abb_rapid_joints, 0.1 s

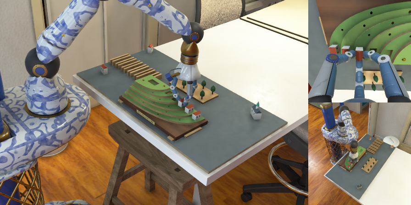R joints 36 32 1 94 -3 57 -95, 445 -294 72, -5 -1 -100, 48 87 -4, 15, tips 0 -19 147, 13 9 147, -11 5 145. Torso joints 583. Base. Camera -448 -1133 864, 55 62 -55, 76 -65 4
MoveAbsJ [36.5,31.7,0.6,93.5,-3.3,56.7,-95.2], vmax, fine, tool0;
g_MoveTo 15.5;
Set_thumb [0.0,-18.6,146.7];
Set_index [13.4,8.7,147.0];
Set_middle [-11.4,5.4,145.5];
Set_torso [582.7];
Set_base [0.0,0.0,0.0];

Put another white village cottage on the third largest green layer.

MoveAbsJ [36.5,31.8,0.6,93.6,-3.3,56.6,-95.2], vmax, fine, tool0;
g_MoveTo 17.3;
Set_thumb [0.0,-19.2,146.4];
Set_index [14.4,9.7,147.0];
Set_middle [-12.4,6.4,145.5];
